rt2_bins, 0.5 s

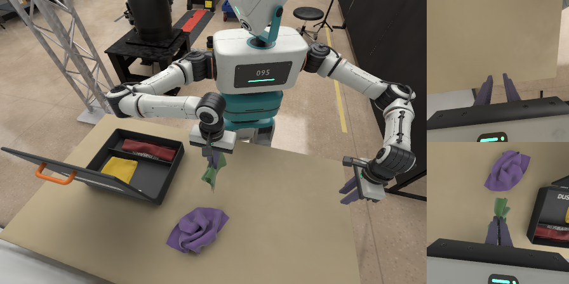R 405 -207 207, 1 0 -100, -37 -93 -1, 4. L 522 270 82, 0 0 -100, -93 36 0, 30. Base. Camera 746 -230 780, -61 4 -79, 10 99 -2

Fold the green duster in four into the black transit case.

0 117 54 131 127 128 128 252 128 128 128 128 128 128 195 128 128 128
